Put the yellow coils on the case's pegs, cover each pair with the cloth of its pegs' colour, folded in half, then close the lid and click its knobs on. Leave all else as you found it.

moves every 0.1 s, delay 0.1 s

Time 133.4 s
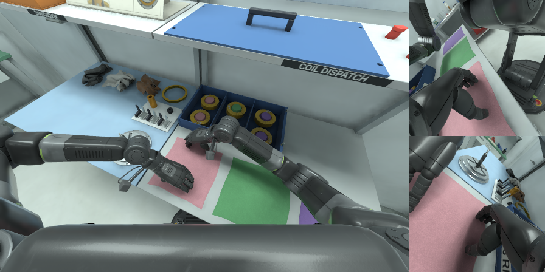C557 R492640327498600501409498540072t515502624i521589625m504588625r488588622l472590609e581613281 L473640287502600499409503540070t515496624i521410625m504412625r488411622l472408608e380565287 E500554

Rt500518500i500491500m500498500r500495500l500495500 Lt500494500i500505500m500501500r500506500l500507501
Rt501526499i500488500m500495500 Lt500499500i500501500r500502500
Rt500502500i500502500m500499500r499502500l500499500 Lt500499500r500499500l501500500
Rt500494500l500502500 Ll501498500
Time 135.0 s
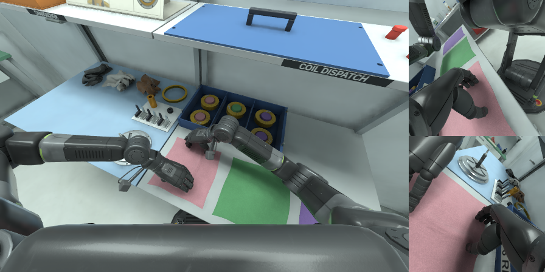C557 R492640327498600501409498540065t515506624i521586626m504587625r488587622l473590609e580613281 L473640287502600499408502540065t515493624i521413625m504413625r488412622l472410609e380565287 E500554

L501500499501500502500
L501500500
Lt501499500
R501500500 Lt501497500i500503500m500501500r500505500l500504500
Lt501491499i500506500m500503500r500506500l500507500
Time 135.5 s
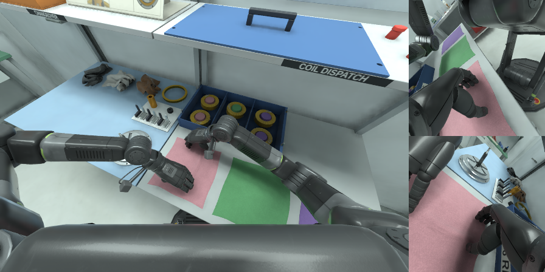C557 R492640327499600500409499540065t515506624i521586626m504586625r488587622l473590609e580613282 L473640287500600500408500540065t515493625i521413625m504413625r488412622l472411609e381565288 E500554

Ri500487500m500487500r500487500l497499500 Lt501483499i500510500m500505500r500506500
Lt501486499m500506500r500504500l500504500
Rl498498500 Lt500492499i500506499m500507499r500506500l500505500
Rl500495500 Li500505500m500508500r500508500l500508500
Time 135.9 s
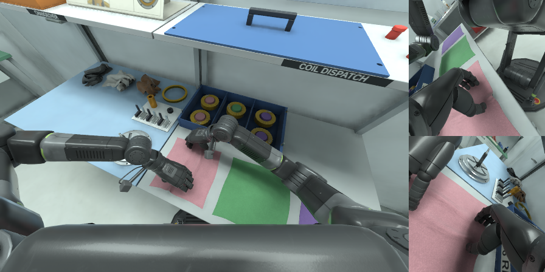C557 R492640327499600500408499540057t515506624i521577626m504579626r488577622l470588609e580613282 L473640287500600500408500540048t516481624i521422625m504416625r488419622l472418609e381565288 E500554

Rl501493501 Lr500508500l500507500
Rm500498500l502493500 Lt500501500m500504500r500506500l500505500
Rl502493500 Lm500503500r500504500l500504500
Lm500503500r500503500
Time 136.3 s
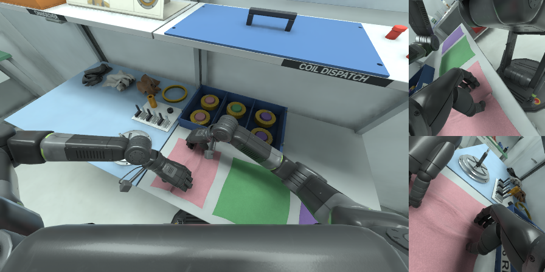C557 R492640327499600500408499540053t515507624i521574626m504576625r488574622l472580610e580613282 L473640287501600500408501540041t515480624i521425625m504424625r488428622l472426609e381565288 E500554

hold
hold
Li500503500r500501500l501501500
Li501501500r500495500l501495500
hold
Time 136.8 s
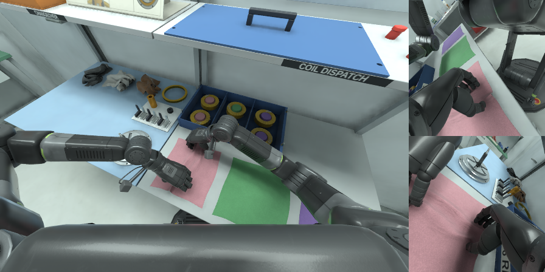C557 R492640327499600500408499540053t515507624i521574626m504576626r488574622l473577610e580613282 L473640287501600500408501540041t515480624i521425626m504425625r488430622l473428609e381565288 E500554

hold
Li500501500
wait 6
Rt502514500
hold
hold
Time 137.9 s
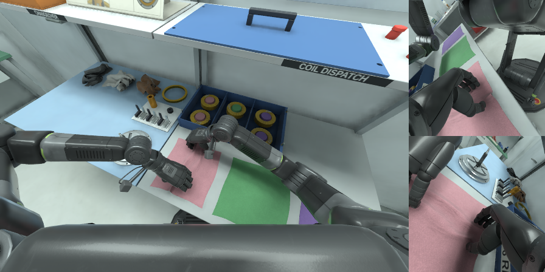C557 R492640327499600500408499540049t516511625i521574626m504576626r488574622l473577610e580613282 L473640287501600500408501540041t516480624i521425626m504425625r488426622l473424609e381565288 E500554

hold
hold
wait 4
Lt499502501i500512500m500511500r500510500l500510500
hold
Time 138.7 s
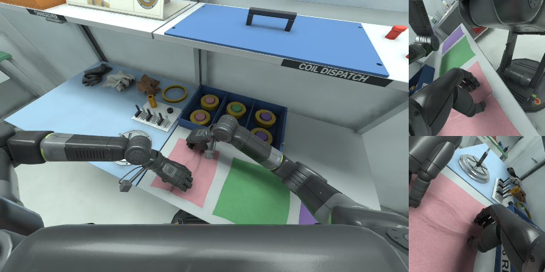C557 R492640327500600500408500540042t517518625i521574626m504576626r488574622l473577610e580613282 L473640287501600500408501540040t516480624i521425626m504425625r488426622l473424609e381565288 E500554

hold
Lt500501500
hold
hold
